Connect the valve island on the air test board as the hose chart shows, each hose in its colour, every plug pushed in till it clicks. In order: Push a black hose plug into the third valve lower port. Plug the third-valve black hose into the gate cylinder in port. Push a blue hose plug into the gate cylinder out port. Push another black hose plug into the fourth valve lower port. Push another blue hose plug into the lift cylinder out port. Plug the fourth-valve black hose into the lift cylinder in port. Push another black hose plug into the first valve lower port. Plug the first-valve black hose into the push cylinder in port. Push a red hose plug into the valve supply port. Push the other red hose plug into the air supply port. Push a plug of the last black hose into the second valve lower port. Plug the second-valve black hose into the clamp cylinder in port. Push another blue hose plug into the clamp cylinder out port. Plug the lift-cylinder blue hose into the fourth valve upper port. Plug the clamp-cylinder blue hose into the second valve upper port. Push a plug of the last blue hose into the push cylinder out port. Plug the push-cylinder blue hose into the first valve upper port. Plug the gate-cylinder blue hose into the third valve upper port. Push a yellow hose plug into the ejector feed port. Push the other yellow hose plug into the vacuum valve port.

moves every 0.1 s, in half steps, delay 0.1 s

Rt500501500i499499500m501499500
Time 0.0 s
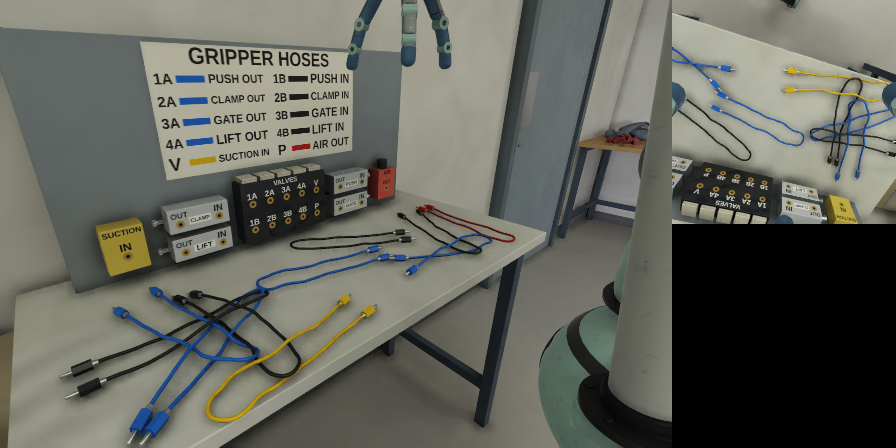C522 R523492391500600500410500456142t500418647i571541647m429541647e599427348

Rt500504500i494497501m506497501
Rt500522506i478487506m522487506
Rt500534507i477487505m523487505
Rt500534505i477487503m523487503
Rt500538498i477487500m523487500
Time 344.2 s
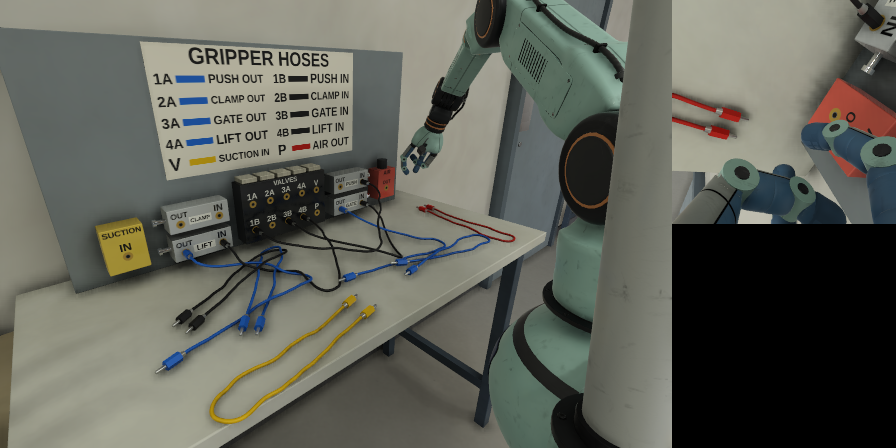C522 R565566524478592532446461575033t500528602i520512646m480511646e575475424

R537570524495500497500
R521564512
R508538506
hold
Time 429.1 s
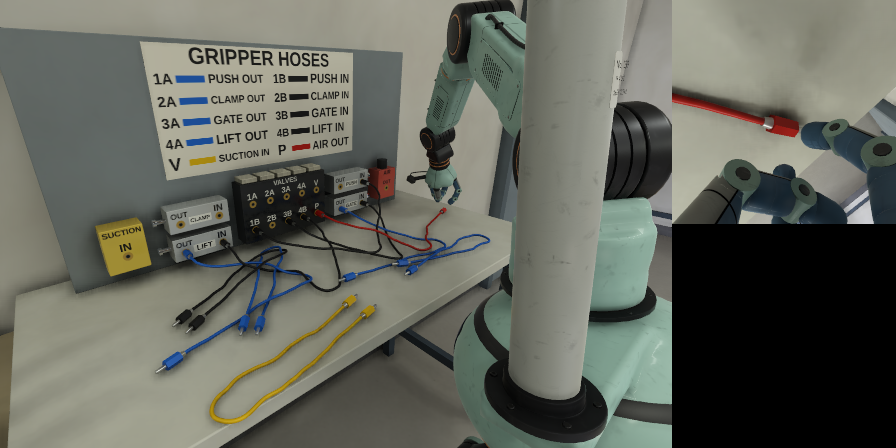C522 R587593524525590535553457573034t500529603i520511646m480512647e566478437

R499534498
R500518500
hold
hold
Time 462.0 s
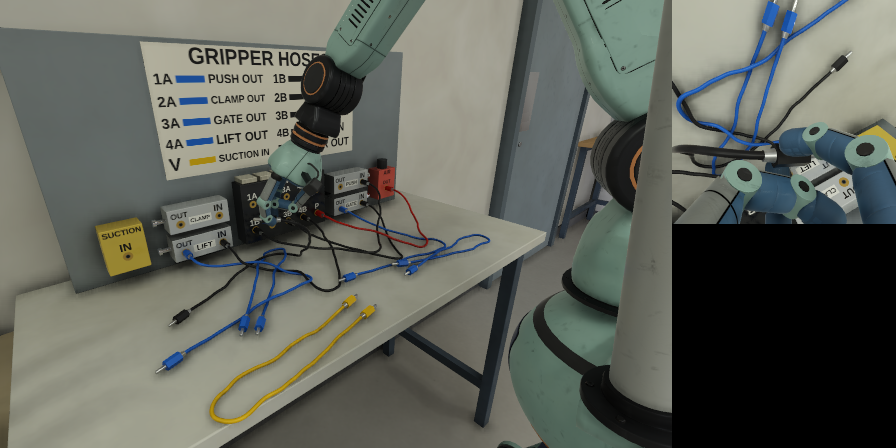C522 R471557403456590507412455516020t500528603i510499640m486503644e552438374

R526500534501538497500
R521502533501536497500
R522506535501536497500
R522508535499536498500
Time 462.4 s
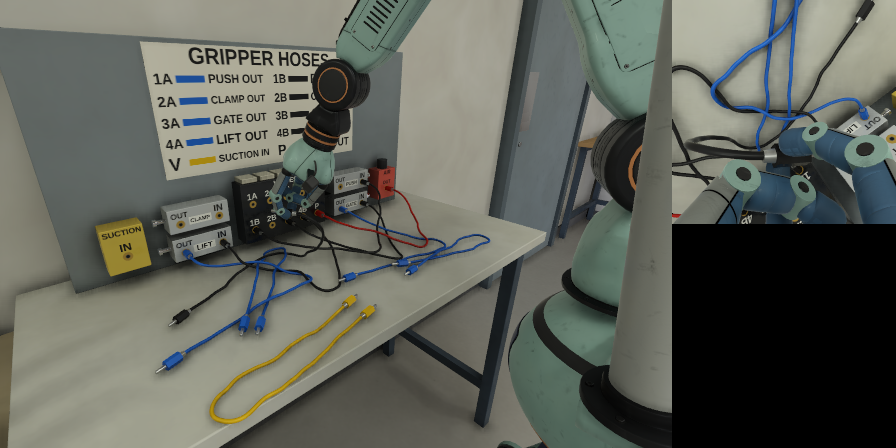C522 R477557410460590519420456540020t500528603i510499640m486503644e555437373

R521510539499540498500
R521512544501544497500
R520518555501554497500
R520528567499562498500
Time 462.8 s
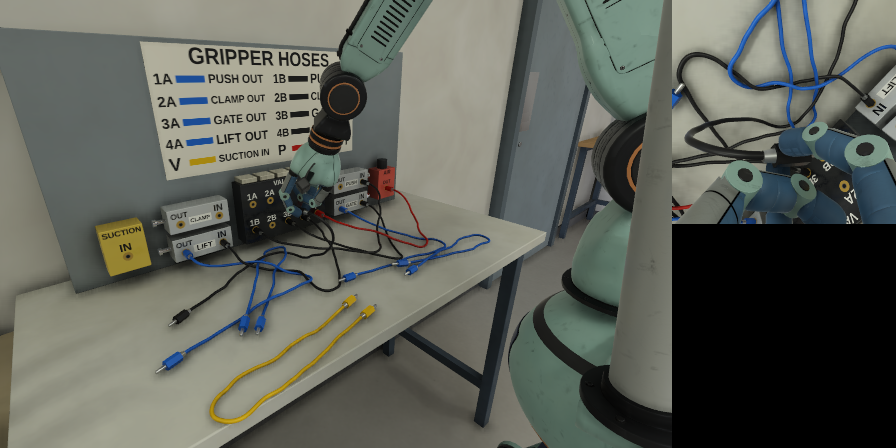C522 R482560419469590529435457563020t500528603i510499640m486503644e554438375

R512542582497550497500
R501558594492532494500
R480566593489516493500
R457564588492506494500
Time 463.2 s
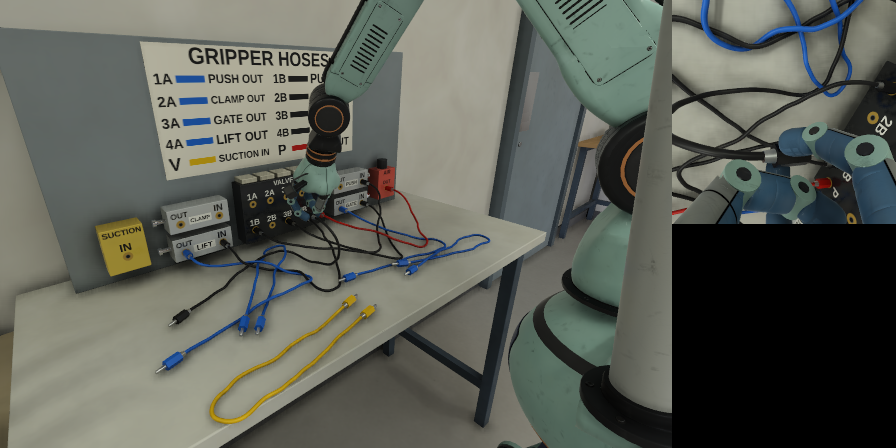C522 R484571438483593533457463582020t500528603i510499640m486503644e545446383

R431554573495488497500
R418544558500472500500
R430548538506468506500
R449554523512474511500
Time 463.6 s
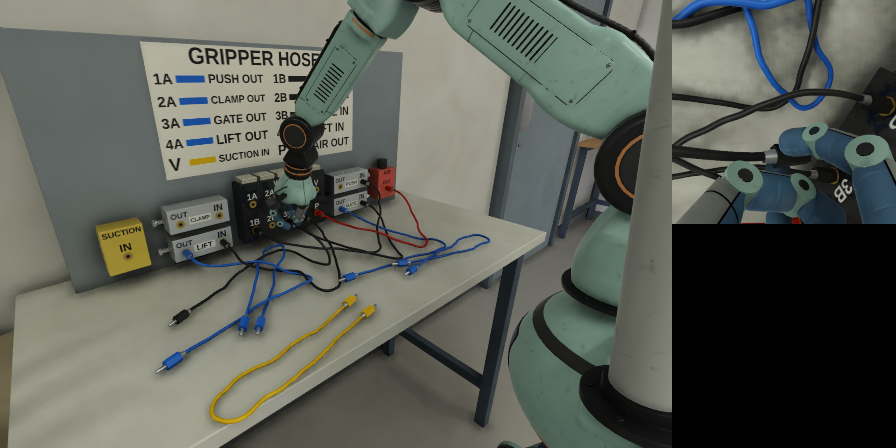C522 R470582453481594528447466578019t500528603i511499640m486503644e533462396

R456542521
R460522519504496505500
R475510513
hold
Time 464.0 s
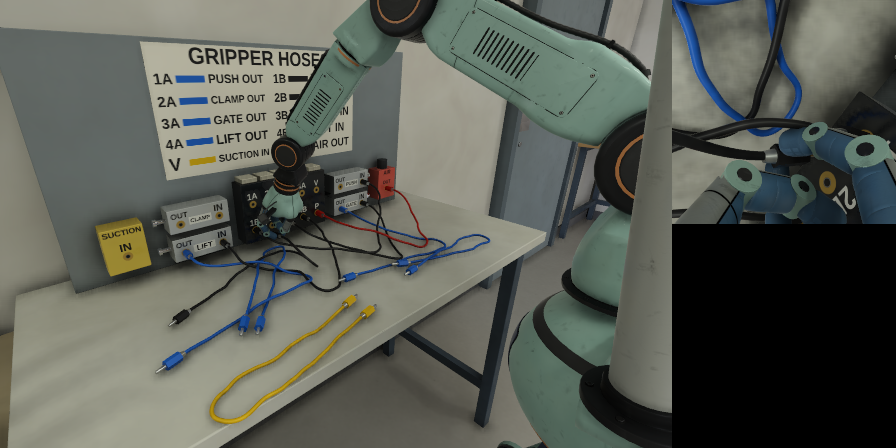C522 R461590457475592531443460572020t500528603i510499640m486502644e528472400

hold
hold
hold
R498500501
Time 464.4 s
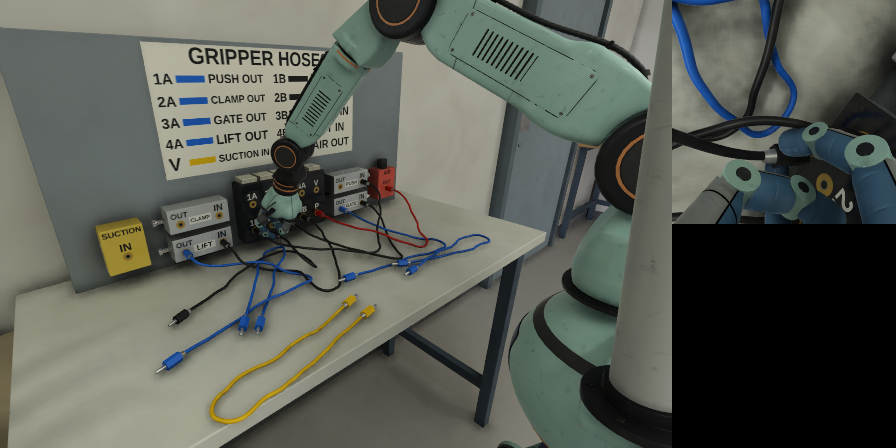C522 R461590457474592531443460571019t500528603i510499640m486502644e527473400

R496500501
hold
hold
hold
R504494511
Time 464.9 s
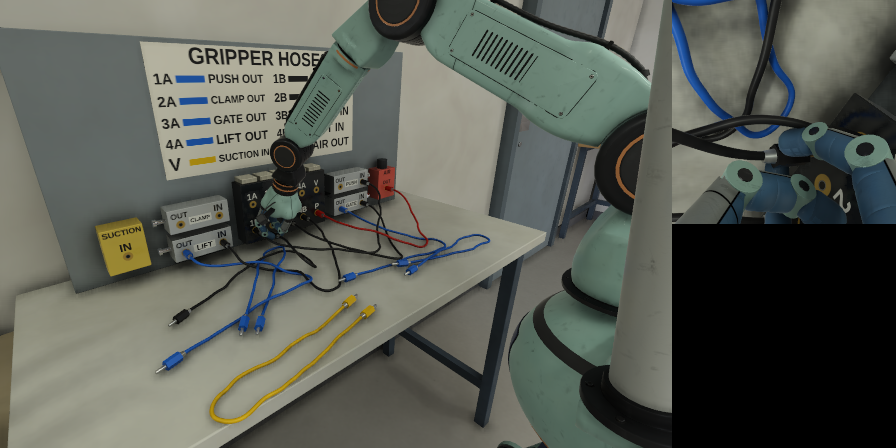C522 R460590458474591531443460571020t500528603i510499640m485502644e527473400

R509488520
R512488523
R512488523
R509492522
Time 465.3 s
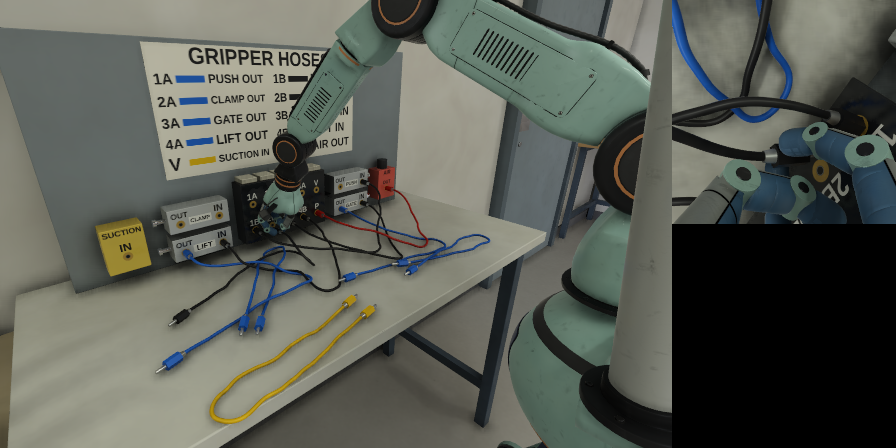C522 R462588461474591531443459571020t500528603i510499640m486502644e529472401

R507496521
R502500514
hold
hold
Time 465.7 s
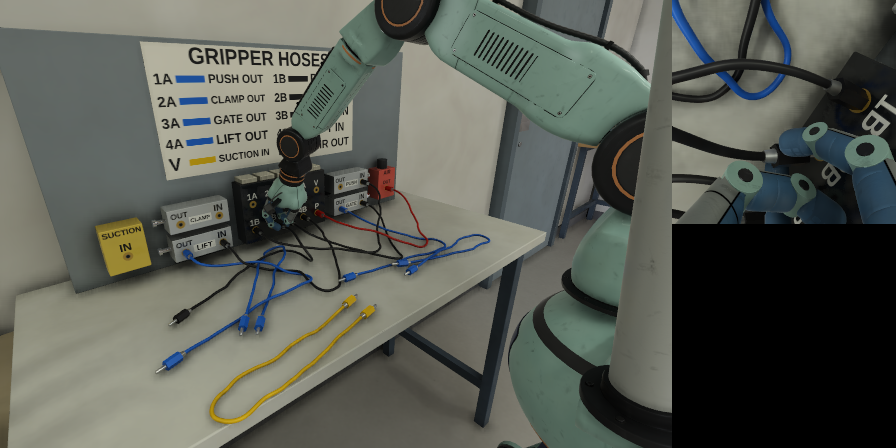C522 R463587465474591531443460571019t500528603i510499640m485502644e530473403

hold
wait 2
R502500499
hold
hold
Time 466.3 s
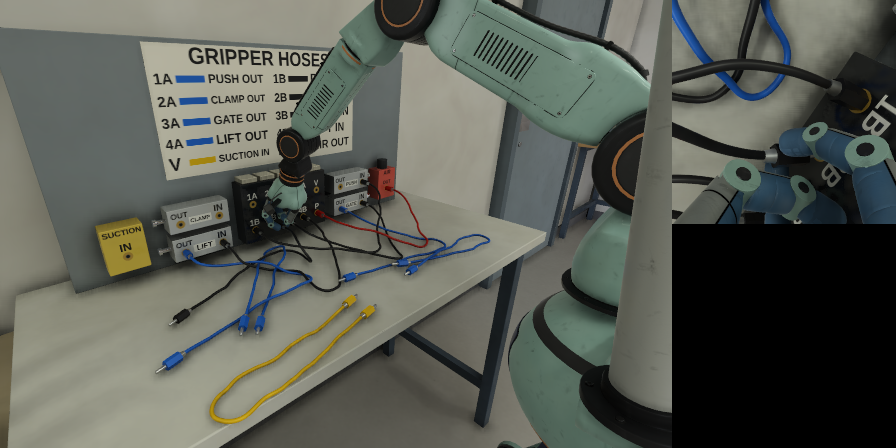C522 R463587465474591531443460571020t500528603i510499640m485502644e530473403

hold
hold
hold
R499502503
R497504503
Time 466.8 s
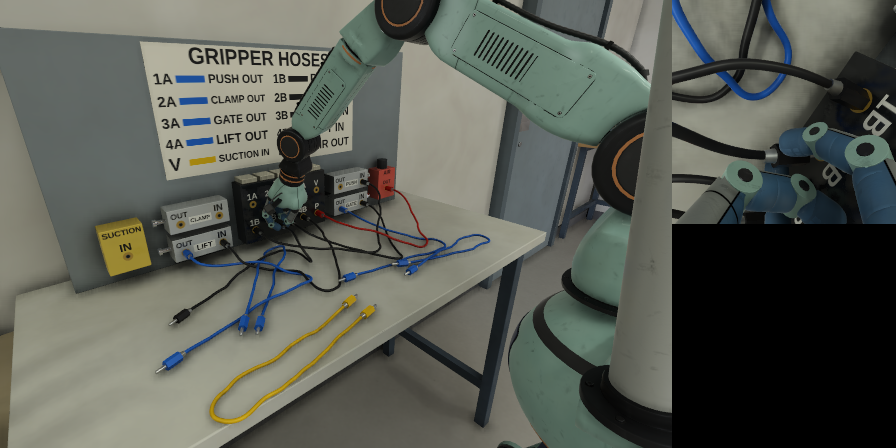C522 R464587465474591531443460571020t500528603i510499640m485502644e530473403

R497504505
R499504504
R499504504
R499502504
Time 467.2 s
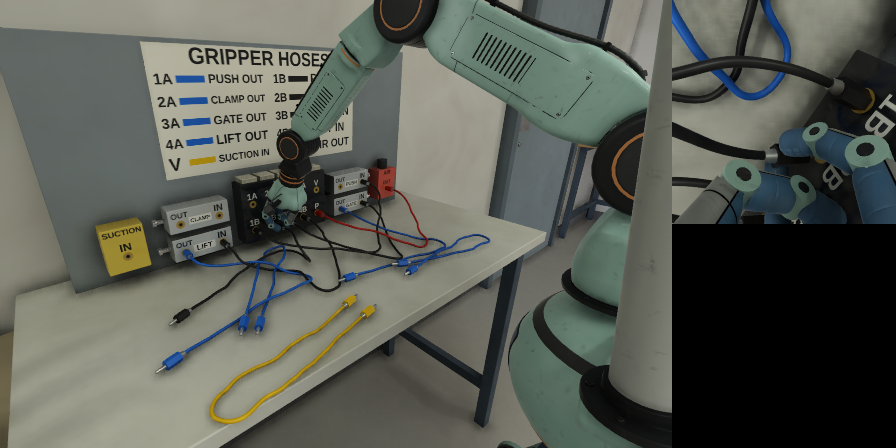C522 R463588466474591531443460571020t500528603i510499640m485502643e529474404

R500498500
R499498498
hold
hold
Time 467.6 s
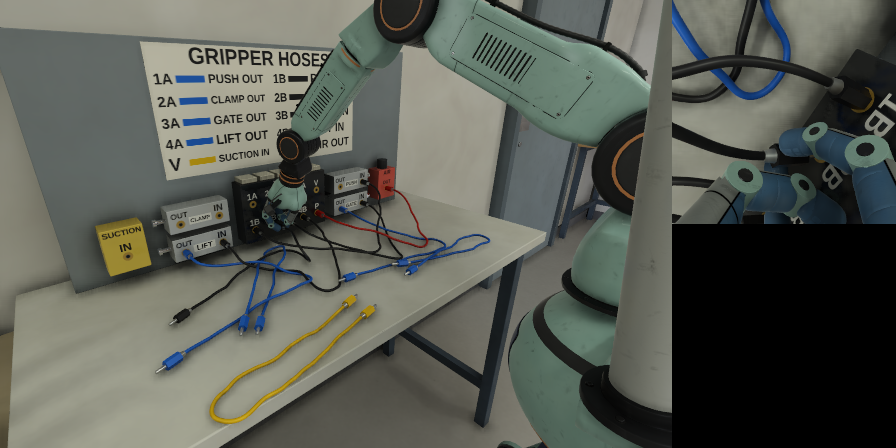C522 R463588466474591531443460571019t500528603i510499640m485502643e529474404

hold
hold
R496500499500506500500
R491500499500516500500
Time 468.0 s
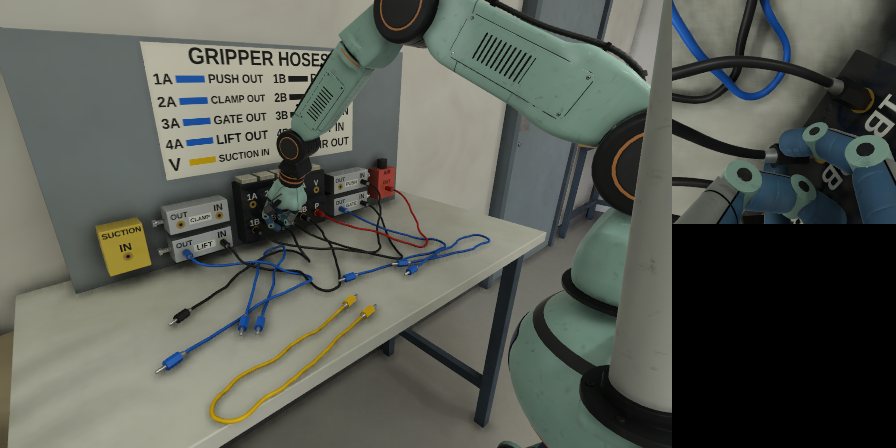C522 R463588466474591531443460572020t500528603i510499640m485501643e529474404

R488500496502522499500
R488500496504524499500
R491500499502516499500
hold
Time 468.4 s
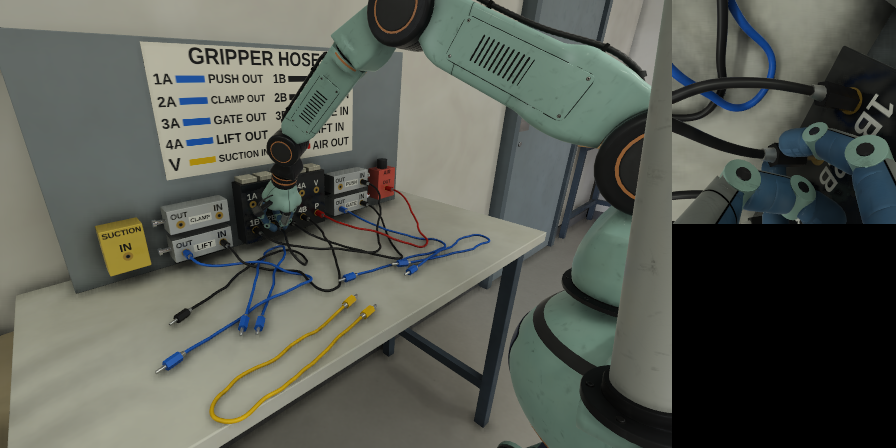C522 R461588465480591536455459579019t500528603i510499640m485500643e527475402

hold
hold
R499500503505502503500
R499500503508506504500
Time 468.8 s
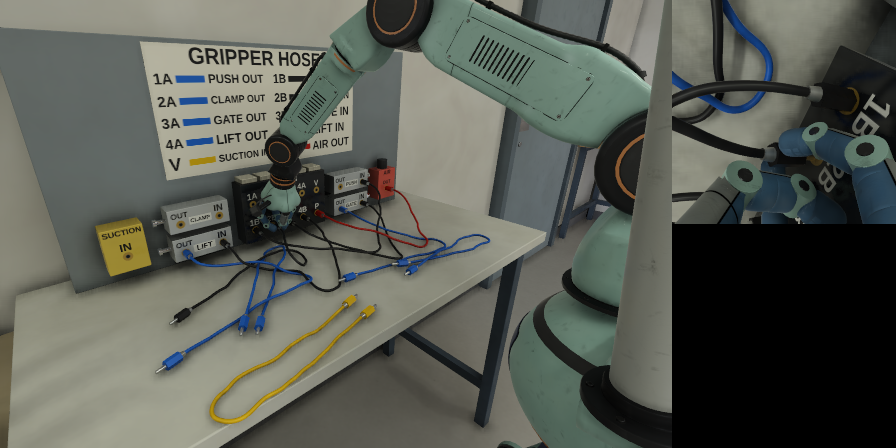C522 R461588465480591536456459580020t500528603i510499640m485499643e526476401

R496500506
R492500509
R492498513
R490498514
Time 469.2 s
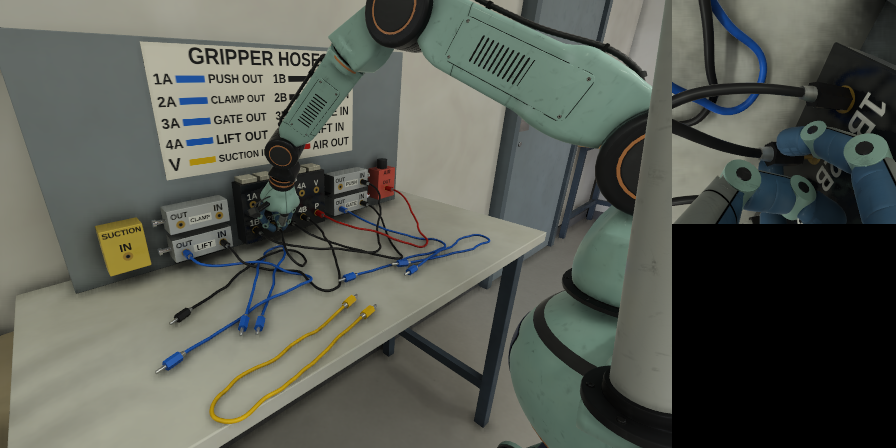C522 R460588465480590539458456580020t500528603i511497639m486497642e526476401

R490498514
R490500516
R492500515
hold
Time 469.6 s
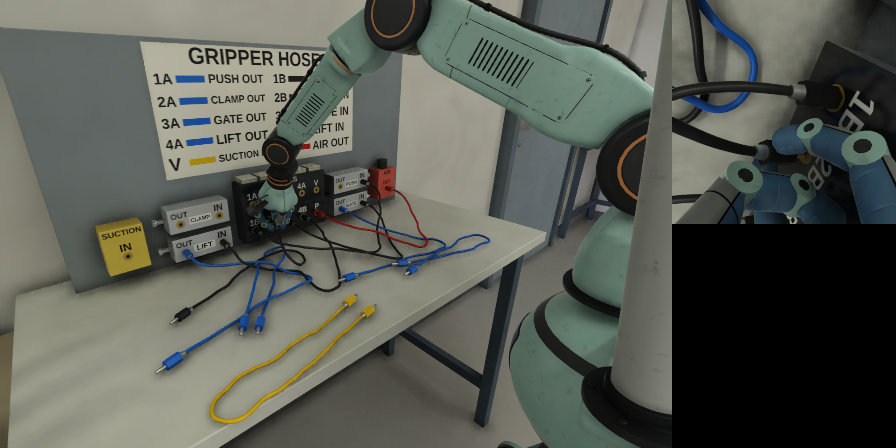C522 R459587467480590539458456580021t500528603i511495639m487493640e525477401

R501504502
R505504496
R506504498
hold
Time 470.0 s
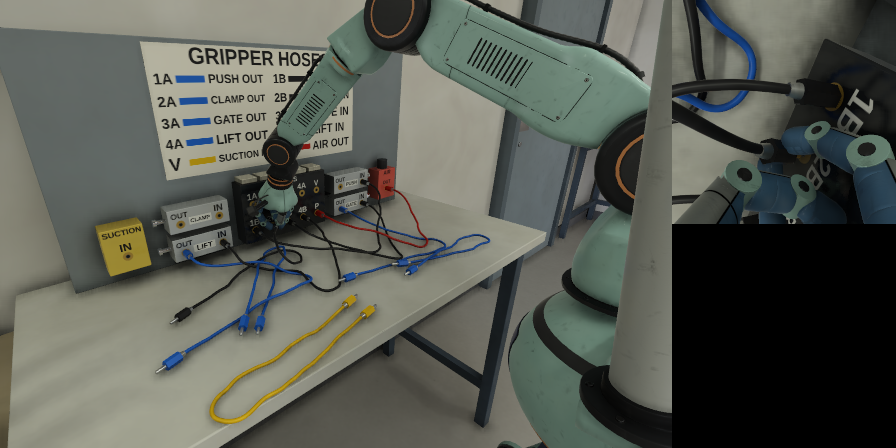C522 R459587467480590539458456579018t500528603i511501642m488496640e526477401

hold
hold
hold
hold
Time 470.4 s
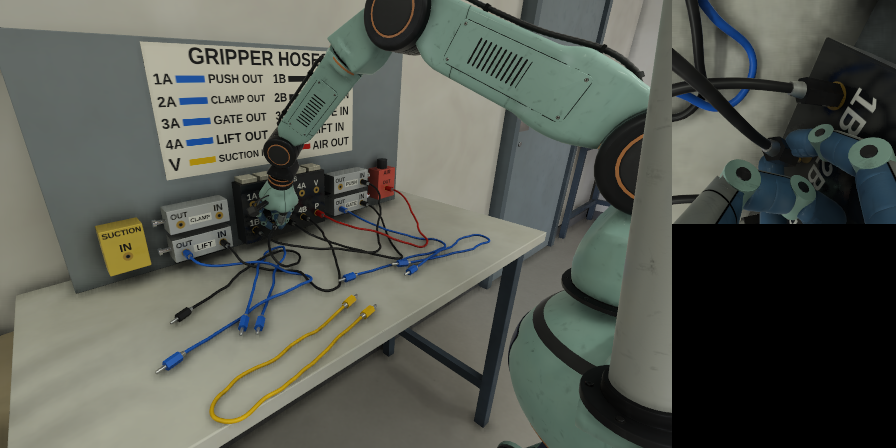C522 R459587467480590539458456579019t500528603i511504642m489496640e526477401

hold
hold
hold
hold
hold
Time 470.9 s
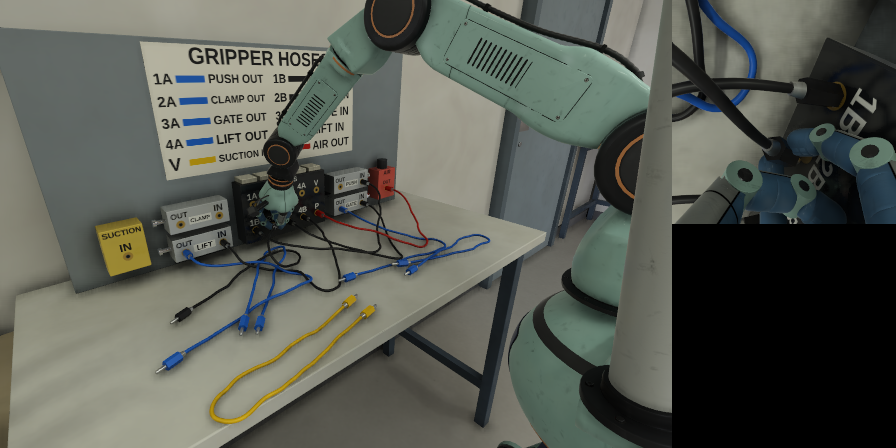C522 R459588467480590539458456579019t500528603i512504643m488496640e526477401

hold
hold
R510500491498492501500
R517500480497486499500
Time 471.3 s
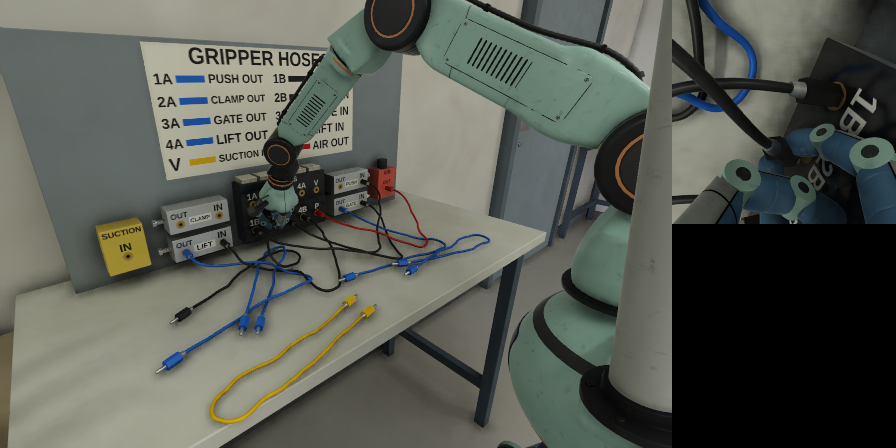C522 R459588467480590539458456579019t500528603i512505643m488496640e526477401

R515504474497484497500
R507508470495482497500
R501510470496482499500
R497510472496482499500
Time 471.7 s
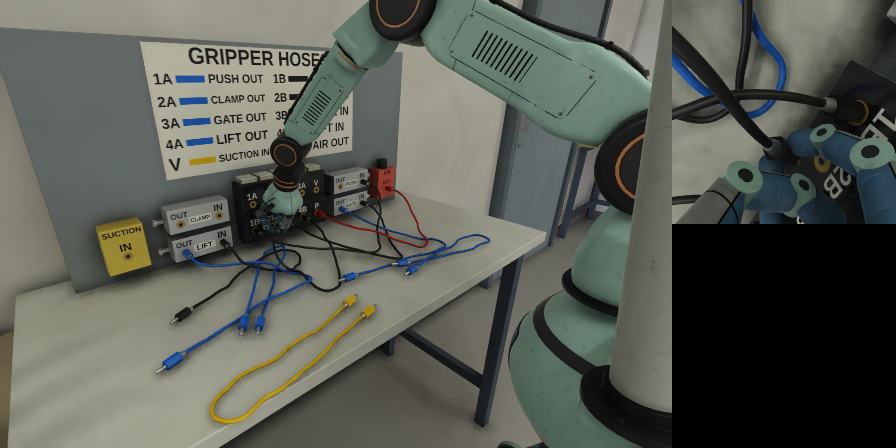C522 R462588461477591535449458575019t500528603i512505643m488496640e528473401

R498508482
hold
hold
hold
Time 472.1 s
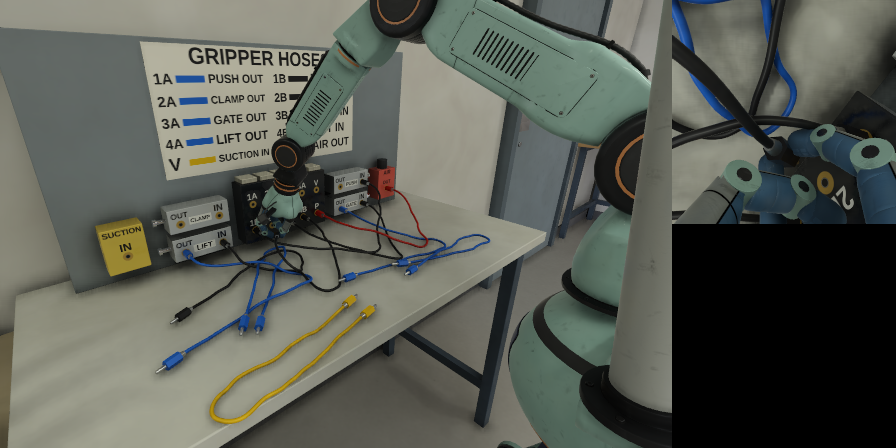C522 R461590457474591531443460571019t500528603i512505643m488496640e528473400

hold
hold
hold
hold
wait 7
